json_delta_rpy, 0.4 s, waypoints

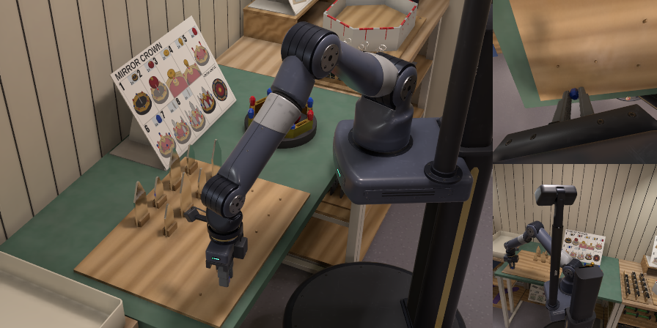R 464 395 60, 0 -1 -100, -33 -95 1, 17. Base. Camera 455 1448 1119, -3 -81 -59, -100 4 -1

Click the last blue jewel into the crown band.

{"arm": {"position": {"x": -47.5, "y": -140.1, "z": 26.0}, "rotation": {"roll": -0.1, "pitch": 0.3, "yaw": -4.8}, "grip": 0.00}, "base": {"forward": -0.1, "left": 0.0, "turn_left": 0.0}}
